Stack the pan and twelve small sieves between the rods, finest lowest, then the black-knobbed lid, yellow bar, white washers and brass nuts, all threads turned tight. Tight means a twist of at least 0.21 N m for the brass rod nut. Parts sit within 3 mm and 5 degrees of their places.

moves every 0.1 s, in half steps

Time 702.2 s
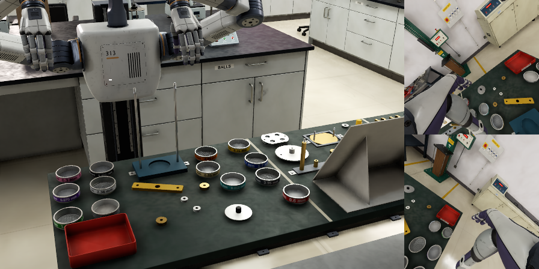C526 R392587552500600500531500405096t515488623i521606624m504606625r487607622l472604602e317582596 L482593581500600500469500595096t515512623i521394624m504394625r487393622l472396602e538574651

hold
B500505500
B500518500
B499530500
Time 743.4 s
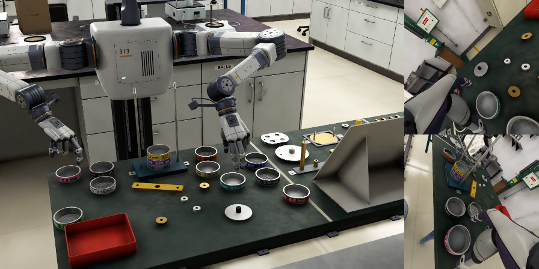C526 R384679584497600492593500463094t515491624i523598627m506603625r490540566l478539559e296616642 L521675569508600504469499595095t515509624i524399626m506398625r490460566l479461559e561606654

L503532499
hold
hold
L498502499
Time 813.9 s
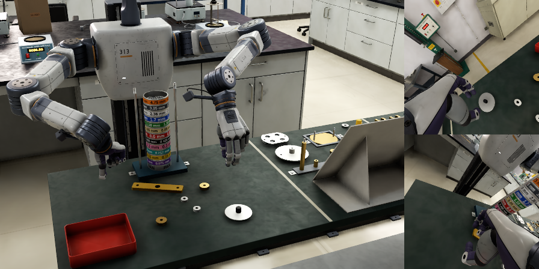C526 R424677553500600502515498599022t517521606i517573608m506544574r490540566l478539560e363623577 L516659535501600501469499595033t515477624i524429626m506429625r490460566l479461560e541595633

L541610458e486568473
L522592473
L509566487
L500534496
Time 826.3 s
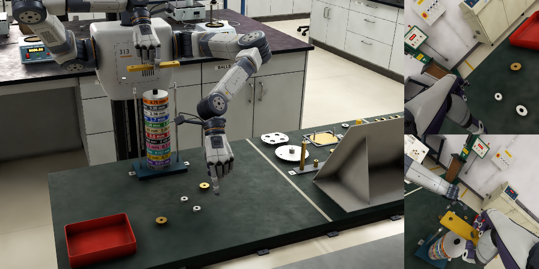C526 R459609596501600497533497406016t517525607i517568608m506545563r490542556l478541551e370558597 L504677538501600497486504599070t515511623i515396624m506457574r490460566l478461560e542603632

R500530500 L477490493t500485499i500513501
R500544500500498500500 L456486485t500488496i500513495
R500550500 L443484481t500490489i500511490
R500546500 L452488485t501489484i501512483
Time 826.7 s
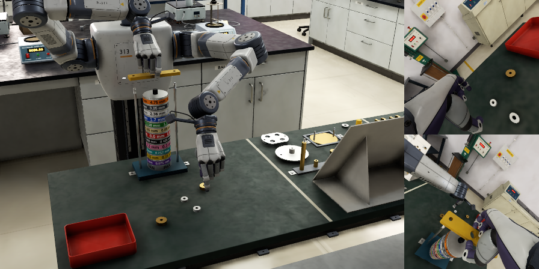C526 R459617596500600497534497406016t517525607i517568608m506545563r490542556l478541551e371560595 L496674536501600497486504599042t515492620i515415620m506457574r490460566l478461560e537602628

R500536500 L471498490t501490487i501510487
R502522501 L488520497t501489492i502510493
R502514501 L496540500t499499499i499499501e493518492
R500510500 L500550500t500494498i500504498m500500498r500499499l500499498e493520492
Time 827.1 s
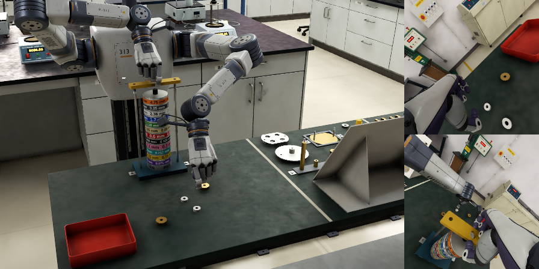C526 R459623597501600497534497406016t517525607i517568608m506545563r490542556l478541551e372562593 L492678535501600497486503599024t516480607i516426609m506457574r490460566l478461560e534604625

R498510499 L500548500t500497499i500504499m501500500r500500501l501500500
L502532501i501503499r500500501
R500502500 Lt500501500i500501500m500500501r500500501
Lt500498500i500504499m500500498r500500498l500499498
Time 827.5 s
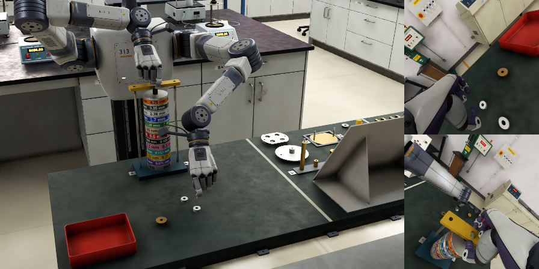C526 R459624596501600497534497406016t517525607i517568608m506545563r490542556l478541551e373563592 L492684534501600497486503599020t516478606i517428608m507457574r490460566l479461560e534608625

Lt500502501i500501500m499500500r500500499l500499500
Lt501499500r500500501
R500504500 Lm500500501r500500501l500500501
R500508500 Lt500499500
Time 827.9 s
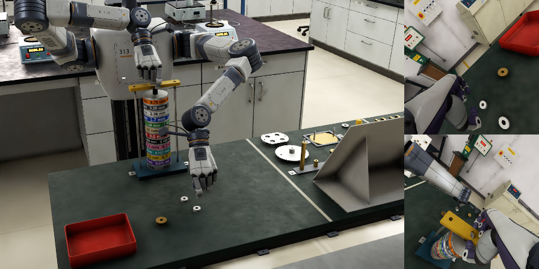C526 R459625596501600497534497406016t517525607i517568608m506545563r490542556l478541551e373563592 L492684534501600497486504599019t517477606i517430607m506457574r490460566l479460560e534608625

R500512500
R500512500
R499510502e502498501
R499510502e501498503
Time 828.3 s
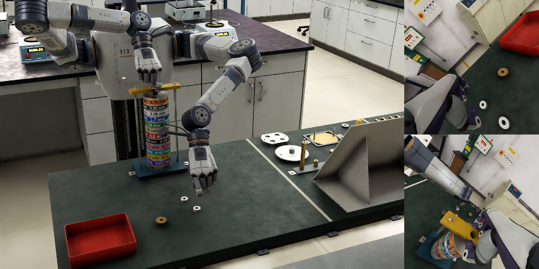C526 R459627596501600498534497406016t517525607i517568608m506545563r490542556l478541551e373564592 L492684534501600497486504599019t517477606i517429607m506457574r490460566l479461560e534608625

R500510500e502500501
R500512500
R500510500
R500508500
